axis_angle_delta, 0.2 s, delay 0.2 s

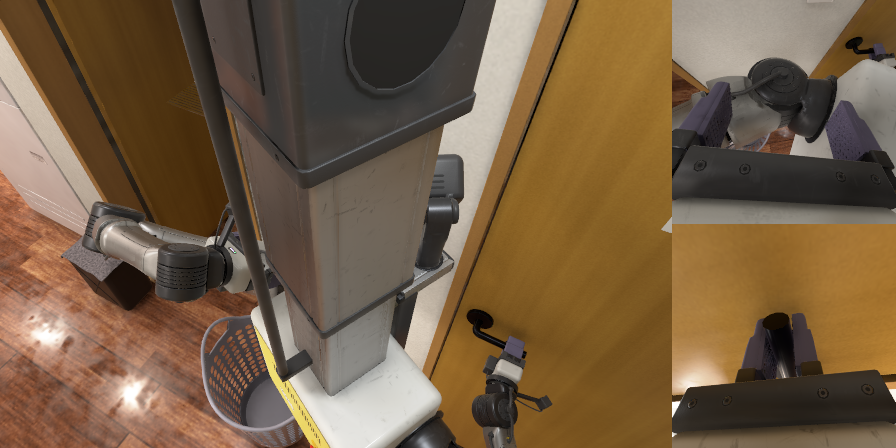R 447 -99 948, 89 45 0, -1 2 -100, 19. L -17 220 1316, 79 16 -59, 19 -98 -2, 94. Base. Camera -168 -252 1957, 36 55 -76, 83 -56 -1

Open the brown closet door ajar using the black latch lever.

right position: -0.2 0.3 -2.3; rotation: 0.89 0.46 0.01 14.6; gripper: 0.0
left position: 0.0 0.0 0.0
